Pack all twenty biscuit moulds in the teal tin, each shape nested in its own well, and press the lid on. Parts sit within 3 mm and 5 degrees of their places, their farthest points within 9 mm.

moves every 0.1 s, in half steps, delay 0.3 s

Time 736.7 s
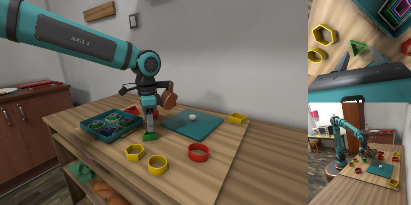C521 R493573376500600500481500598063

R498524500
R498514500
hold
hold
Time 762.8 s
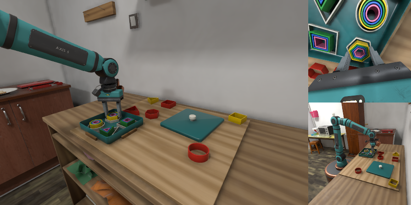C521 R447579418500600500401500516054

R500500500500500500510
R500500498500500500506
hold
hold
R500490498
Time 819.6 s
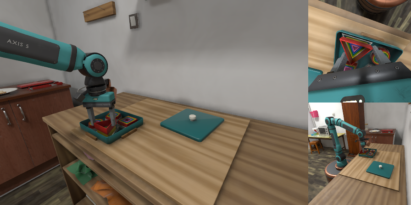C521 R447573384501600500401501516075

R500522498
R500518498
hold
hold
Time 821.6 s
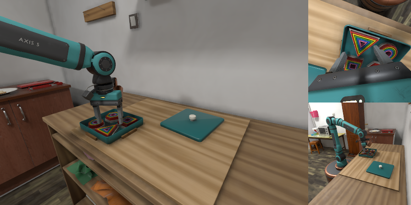C521 R456571386500600500401500516073

R643498524
R643498524
R645498524
R645498524
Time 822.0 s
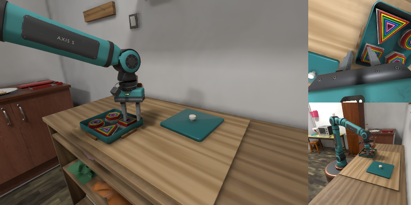C521 R478570390500600500401500516044

R645498524
R643498524
R643498524
R633498524
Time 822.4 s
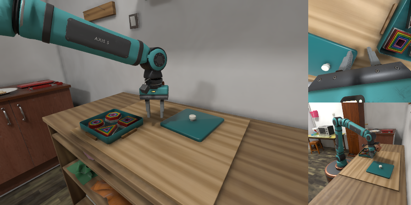C521 R502570394500600500401500516044

R621500521
R594498518
R567498512
R537496506
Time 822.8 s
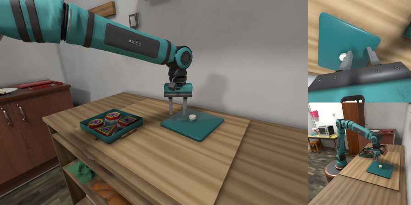C521 R526570398500600500401500515044

R517498503
R504496501
R500496500502502500500
hold
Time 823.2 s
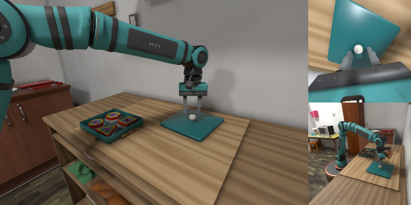C521 R540571400500600500401500515044

hold
hold
hold
hold
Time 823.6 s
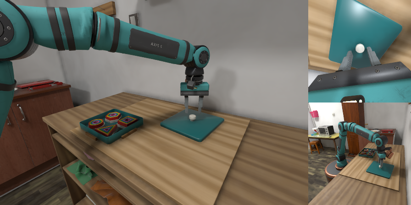C521 R541570400500600501401500516044

R496498503
R494496503
hold
R496496501
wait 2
R498510500498500500500
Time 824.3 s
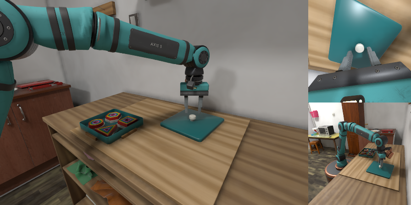C521 R541570401500600501401500516044

R498522498
R498536500
R498540500
R496536501
R496530499
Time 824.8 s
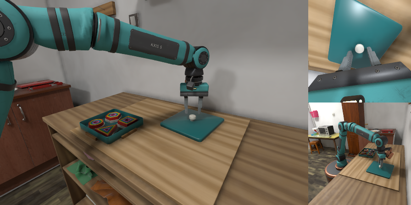C521 R540572401500600500401500516044

R496516499
R498508500500500498500
hold
hold
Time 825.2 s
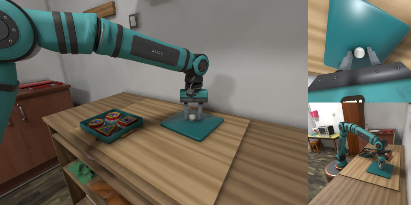C521 R540579401500600500401500516044

hold
R498496498500500500474
hold
hold
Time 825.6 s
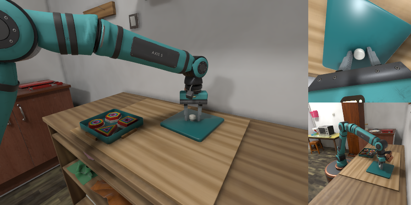C521 R540580401500600500401500516044

hold
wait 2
R490484500500506500500
R478470502500512500500
R458448501500524500500
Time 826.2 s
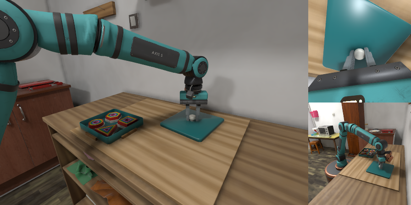C521 R540580401500600500401500516029

R439436502500534500500
R418432500500542500500
R402440499500546500500
R392460500500546500500
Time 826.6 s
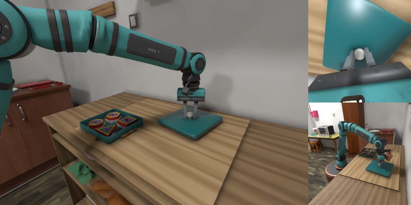C521 R537575401500600500403500524029

R386478499500548500500
R386492500500548500500
R385496499500548500500
R387496499500548500500
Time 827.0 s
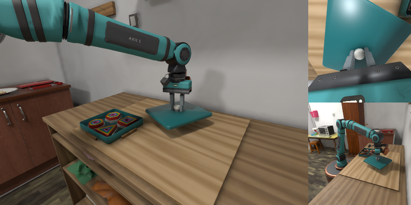C521 R521567401500600500413500549029

R385496498500548500500
R387496499500548500500
R387496499501548501500
R386496498502548501500
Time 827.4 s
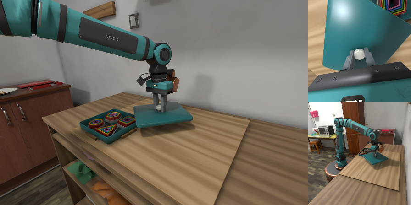C521 R503567401500600499429501571029

R386496499502548501500
R386496500500548500500
R386498499500548500500
R388500498500548500500
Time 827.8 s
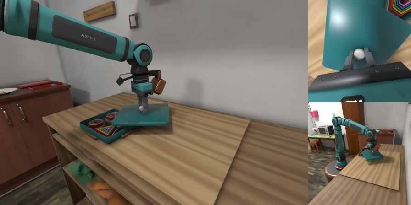C521 R484566401500600500452500588029

R389502498500548500500
R399504498500548500500
R413506498500544502500
R436508498500536502500
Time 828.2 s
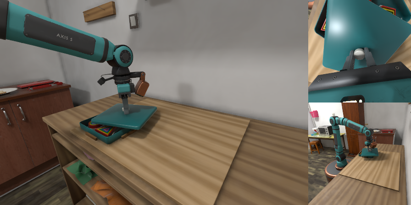C521 R465567401501600500478500598029

R456508498502526502500
R476508498
R490506498
R496502500500502500500
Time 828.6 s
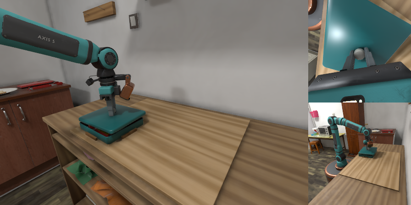C521 R452568401500600499502501600029

hold
hold
hold
hold
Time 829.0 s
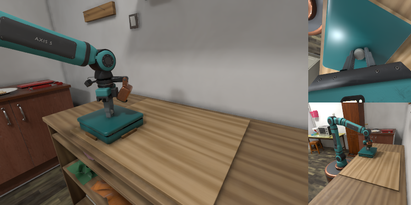C521 R450570401500600500506500600029

hold
R500498498
R500498496
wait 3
R502500498
R502502498
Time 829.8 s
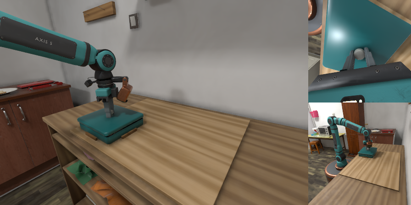C521 R450570400500600500507500600029

R502506498
R500508500
R500510500
R498510500
R498510498
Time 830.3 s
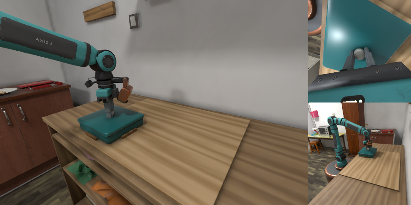C521 R450570400500600500507500600029

R498510498
R500512498
R500514498
R500516498
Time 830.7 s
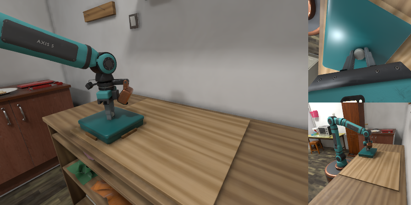C521 R450572400500600500507500600029

R498522498
R498528498
R498532498
R498530498
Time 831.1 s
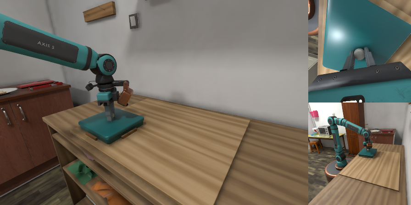C521 R450574400500600500507500600029

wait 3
R498520498
R498512498
R498502498
R498496498
R498494498
hold
hold
R498494498500500500531
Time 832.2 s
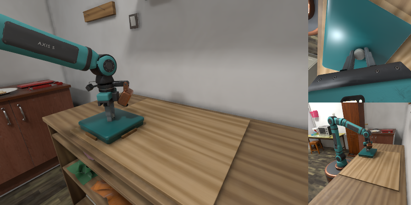C521 R450574400500600500507500600029

hold
hold
hold
hold
R500488498
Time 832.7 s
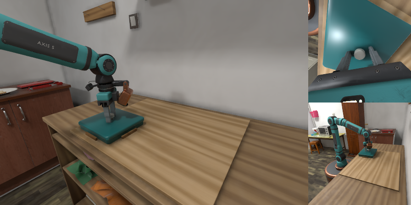C521 R450574400500600500507500600060

R500472500
R500446500
R498422500
R498404498
R498396498
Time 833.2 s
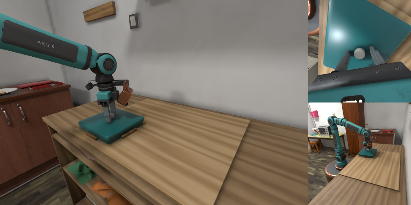C521 R450572400500600500507500600060

R500404498
R500420498
R500442498
R498462498
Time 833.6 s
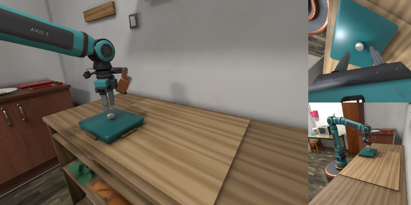C521 R450559400500600500507500600060

hold
R498490500
hold
hold
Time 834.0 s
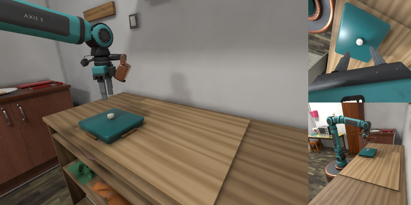C521 R450548400500600500507500600060

hold
hold
hold
hold
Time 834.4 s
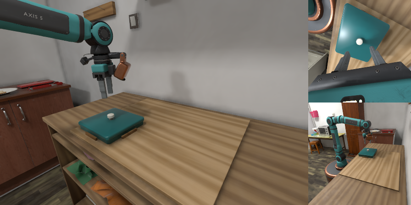C521 R450547401500600500507500600060

hold
hold
hold
hold
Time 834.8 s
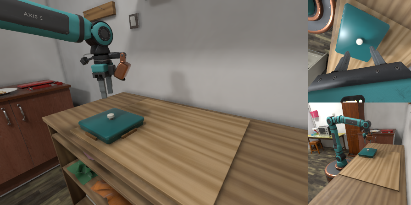C521 R450547401500600500507500600060

hold
hold
hold
hold
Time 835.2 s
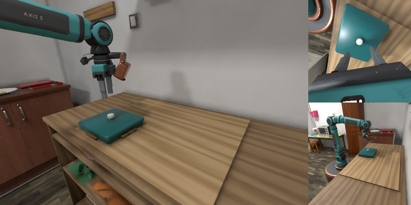C521 R450547401500600500507500600060

done
